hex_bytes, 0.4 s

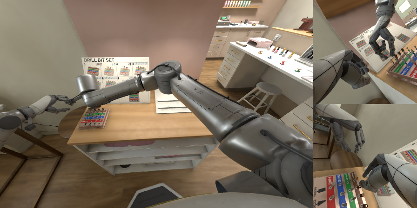R -392 456 441, -5 100 4, -75 -7 66, 2, tips 16 38 134, 17 66 135, 7 47 80, -11 43 71. L -515 446 423, 21 82 53, -30 57 -76, 15, tips 16 -35 134, 24 -66 136, 6 -66 135, -11 -67 131. Base. Head -14 45. Camera 522, 0 71 71, 100 0 0

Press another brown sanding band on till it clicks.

7FA8017CA800800800F2880A82E7FA800800800800800800800800800800800800800800800DC9800800800800800800800800800800800800800800800800800
